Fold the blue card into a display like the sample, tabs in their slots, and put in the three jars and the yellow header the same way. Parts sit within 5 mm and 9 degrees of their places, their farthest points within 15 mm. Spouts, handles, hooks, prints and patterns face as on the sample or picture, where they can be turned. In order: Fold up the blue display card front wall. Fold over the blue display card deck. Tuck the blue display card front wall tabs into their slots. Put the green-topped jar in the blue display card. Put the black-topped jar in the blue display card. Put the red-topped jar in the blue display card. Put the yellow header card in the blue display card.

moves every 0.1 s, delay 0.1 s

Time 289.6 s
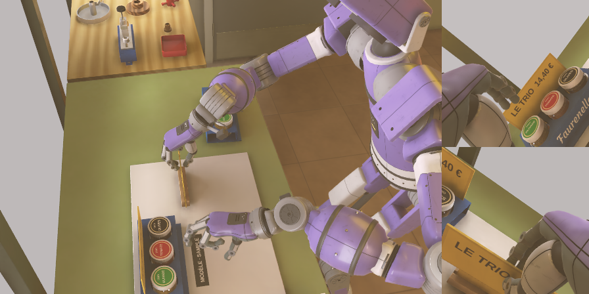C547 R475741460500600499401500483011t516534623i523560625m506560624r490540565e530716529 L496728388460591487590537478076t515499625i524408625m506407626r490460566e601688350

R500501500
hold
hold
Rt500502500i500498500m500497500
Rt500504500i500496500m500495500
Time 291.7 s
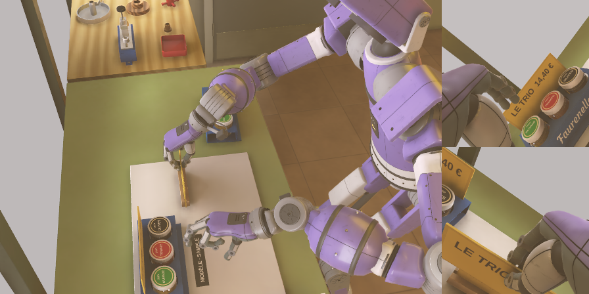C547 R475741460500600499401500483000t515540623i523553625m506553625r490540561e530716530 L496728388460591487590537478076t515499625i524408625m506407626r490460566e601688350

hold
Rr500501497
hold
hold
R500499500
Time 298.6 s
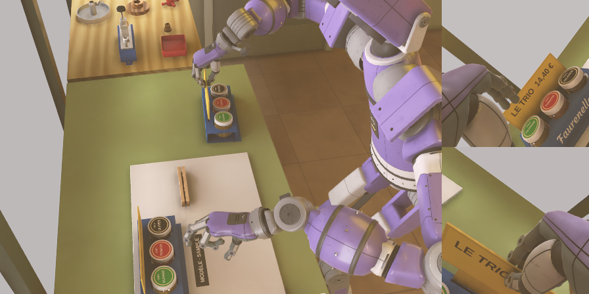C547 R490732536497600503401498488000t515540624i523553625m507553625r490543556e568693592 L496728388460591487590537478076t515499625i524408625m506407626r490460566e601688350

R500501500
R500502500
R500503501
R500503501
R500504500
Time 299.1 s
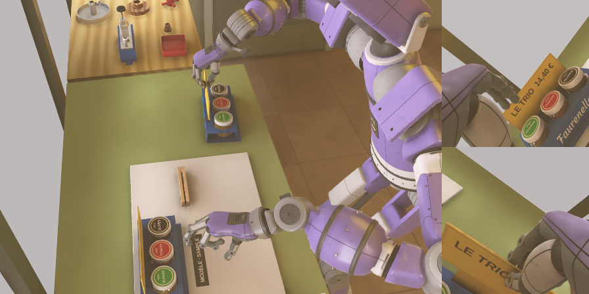C547 R490732536498600503401498487000t515540624i523553625m507553625r490543556e569693592 L496728388460591487590537478076t515499625i524408625m506407626r490460566e601688350

R500505500
R500505500
R500504500
R501503500
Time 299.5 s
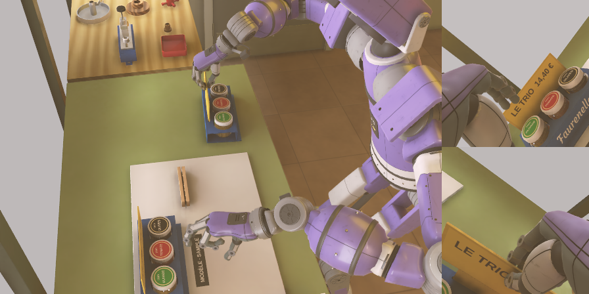C547 R490734537497600503401498488000t515540624i523553625m507553625r490543556e569694592 L496728388460591487590537478076t515499625i524408625m506407626r490460566e601688350

R500502500
hold
hold
hold
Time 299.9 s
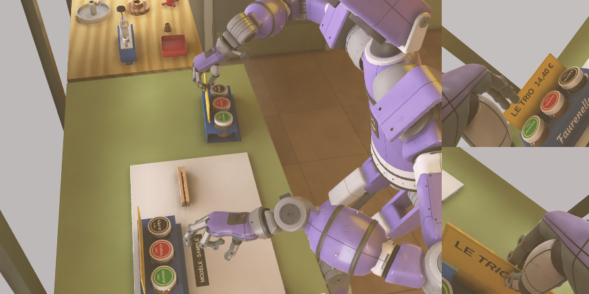C547 R490735537497600503401498487000t515540624i523553625m507553625r490543556e569694592 L496728388460591487590537478076t515499625i524408625m506407626r490460566e601688350

R500501500
R500503501499500500500
R501507502497500499500
R500509503497500500500
R500513503498500500500
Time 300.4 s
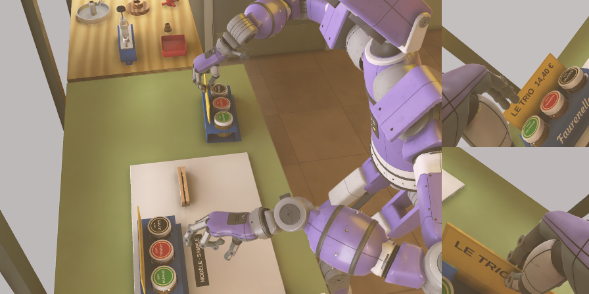C547 R490736537498600501401498488000t515540624i523553625m507553625r490543556e570693592 L496728388460591487590537478076t515499625i524408625m506407626r490460566e601688350

R500514502498500500500
R500513501
R500510500
R500506500
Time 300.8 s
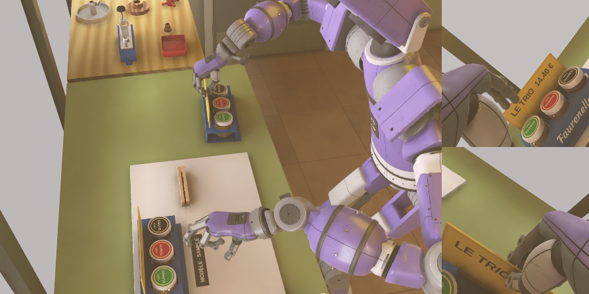C547 R490742538498600498401498488000t515540624i523553625m507553625r490543556e572694593 L496728388460591487590537478076t515499625i524408625m506407626r490460566e601688350

R500504500
hold
hold
hold
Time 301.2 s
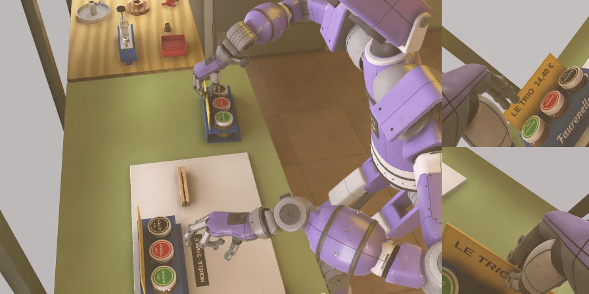C547 R490744538498600498401497488000t515540624i523553625m507553625r490543556e572695592 L496728388460591487590537478076t515499625i524408625m506407626r490460566e601688350

Rt501507498i499496499m499496499
Rt499500500i500499500m500499500
Rt500499500i500501500m500501500
Rt500499500i500502500m500502500
Rt500499500i500503500m500503500
Rt500498500i500503500m500503500
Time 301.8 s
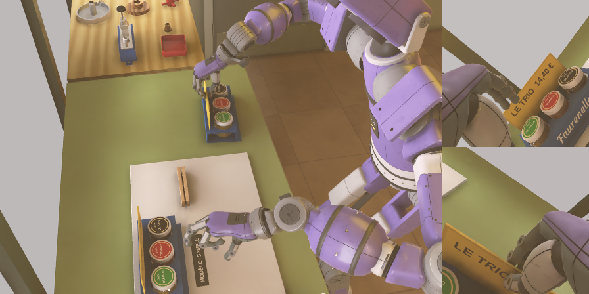C547 R490744538498600498401498488002t515538624i523554625m507554625r490543556e572695592 L496728388460591487590537478076t515499625i524408625m506407626r490460566e601688350

Rt500491500i500509500m500510500r500499504
Rt500486500i500514500m500515500r500498506
Rt500487500i500514500m500514500r500497507
Rr500499505
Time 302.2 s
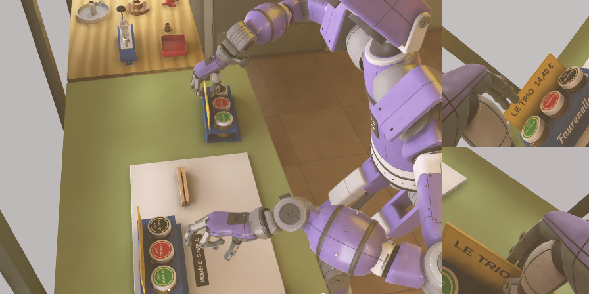C547 R490744538498600498401498488013t515533624i523560625m507561625r490542558e572695592 L496728388460591487590537478076t515499625i524408625m506407626r490460566e601688350

Rt500496500r500500504
hold
hold
Rm499500500
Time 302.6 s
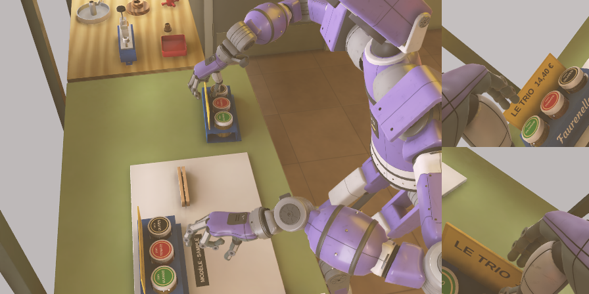C547 R490744538498600498401498488035t515522624i523572625m507572625r490541566e572695592 L496728388460591487590537478076t515499625i524408625m506407626r490460566e601688350

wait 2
R500498500
R500495500
R501489500
R502482500
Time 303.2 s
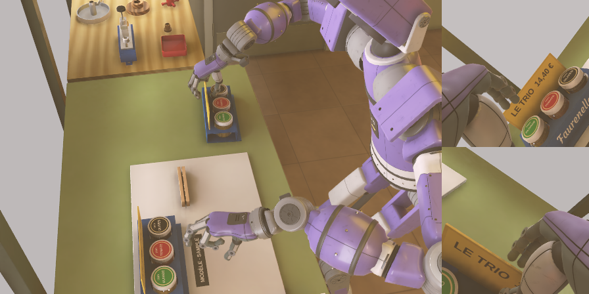C547 R490743538498600498401497488036t515521624i523572625m506572625r490541566e572694593 L496728388460591487590537478076t515499625i524408625m506407626r490460566e601688350

R506475499
R513471498
R519470497
R522472496
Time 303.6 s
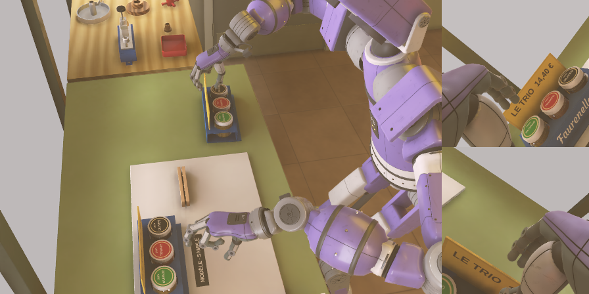C547 R493733537497600498401497488036t515521624i523572625m506572625r490541566e572687595 L496728388460591487590537478076t515499625i524408625m506407626r490460566e601688350

R519477496e504431504 Le500500500
R513485497
R507491500
hold
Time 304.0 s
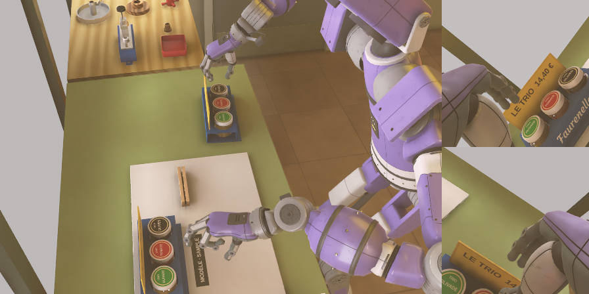C547 R501723536497600498401497488036t515521624i523572625m506572625r490541566e574662597 L496728387460591487590537478076t515499625i524408625m506407626r490460566e601688350

hold
hold
hold
hold
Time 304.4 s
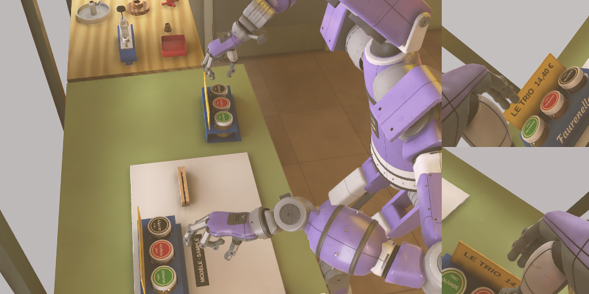C547 R501723536498600498401497488036t515521624i523572625m506572625r490541566e575659597 L496728388460591487590537478076t515499625i524408625m506407626r490460566e601688350

hold
hold
hold
hold
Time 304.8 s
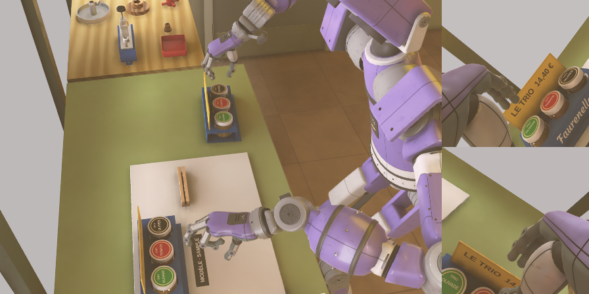C547 R501723536498600498401498488036t515521624i523572625m506572625r490541566e575659597 L496728388460591487590537478076t515499625i524408625m506407626r490460566e601688350

hold
hold
hold
hold
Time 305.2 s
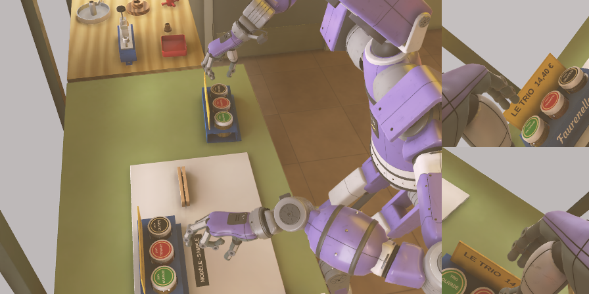C547 R501723536498600498401498488036t515521624i523572625m506572625r490541566e575659597 L496728388460591487590537478076t515499625i524408625m506407626r490460566e601688350

done
